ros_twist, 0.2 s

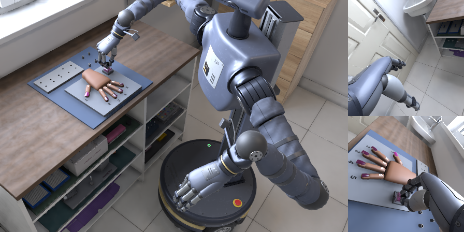R 450 -354 65, 3 0 -100, 93 36 3, 4, tips 15 38 124, 24 58 125, 6 57 125, -10 43 56, -22 42 51. L 350 458 232, 0 0 -100, -100 0 0, 96, tips 15 12 123, 21 -106 124, 4 -106 125, -13 -107 122, -28 -104 102. Base. Camera 622 866 1032, -27 -63 -73, -95 31 8

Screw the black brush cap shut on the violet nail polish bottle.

right_twist: {linear: {x: 0.000, y: 0.005, z: -0.001}, angular: {x: 0.04, y: 0.01, z: -1.34}}
right_gripper: {position: 0.000}
right_thumb: {thumb_x: 0.000, thumb_y: 0.000, thumb_z: 0.000}
right_index: {index_x: 0.000, index_y: 0.000, index_z: 0.000}
right_middle: {middle_x: 0.000, middle_y: 0.000, middle_z: 0.000}
right_ring: {ring_x: 0.000, ring_y: 0.000, ring_z: 0.000}
right_little: {little_x: 0.000, little_y: 0.000, little_z: 0.000}
left_twist: {linear: {x: 0.000, y: 0.000, z: 0.000}, angular: {x: 0.00, y: 0.00, z: 0.00}}
left_gripper: {position: 0.096}
left_thumb: {thumb_x: 0.000, thumb_y: 0.000, thumb_z: 0.000}
left_index: {index_x: 0.000, index_y: 0.000, index_z: 0.000}
left_middle: {middle_x: 0.000, middle_y: 0.000, middle_z: 0.000}
left_ring: {ring_x: 0.000, ring_y: 0.000, ring_z: 0.000}
left_little: {little_x: 0.000, little_y: 0.000, little_z: 0.000}
cmd_vel: {linear: {x: 0.000, y: 0.000}, angular: {z: 0.00}}
